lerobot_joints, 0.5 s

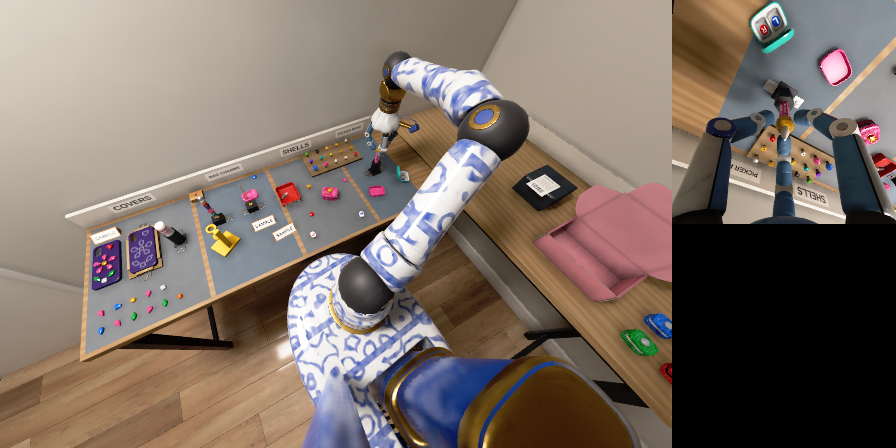R joints 85 51 70 87 -48 76 -98, 427 -350 964, 1 1 -100, 6 100 1, 27, tips 0 -22 147, 19 11 147, -19 11 147. Torso joints 503. Base. Camera -5 115 1511, 41 -27 -87, -55 -84 0
{"j1.pos": 85.4, "j2.pos": 50.7, "j3.pos": 69.7, "j4.pos": 87.0, "j5.pos": -47.7, "j6.pos": 76.0, "j7.pos": -97.7, "grip.pos": 19, "thumb_x.pos": 0.0, "thumb_y.pos": -21.6, "thumb_z.pos": 146.5, "index_x.pos": 18.8, "index_y.pos": 10.7, "index_z.pos": 146.7, "middle_x.pos": -18.9, "middle_y.pos": 10.9, "middle_z.pos": 146.7, "t1.pos": 503.5, "forward.pos": 0.0, "left.pos": 0.0, "turn_left.pos": 0.0}

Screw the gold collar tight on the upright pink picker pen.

{"j1.pos": 88.0, "j2.pos": 58.8, "j3.pos": 80.3, "j4.pos": 87.3, "j5.pos": -57.7, "j6.pos": 82.8, "j7.pos": -159.9, "grip.pos": 19, "thumb_x.pos": 0.0, "thumb_y.pos": -21.6, "thumb_z.pos": 146.5, "index_x.pos": 18.6, "index_y.pos": 10.3, "index_z.pos": 146.7, "middle_x.pos": -18.4, "middle_y.pos": 10.6, "middle_z.pos": 146.7, "t1.pos": 504.3, "forward.pos": 0.1, "left.pos": 0.1, "turn_left.pos": 0.0}
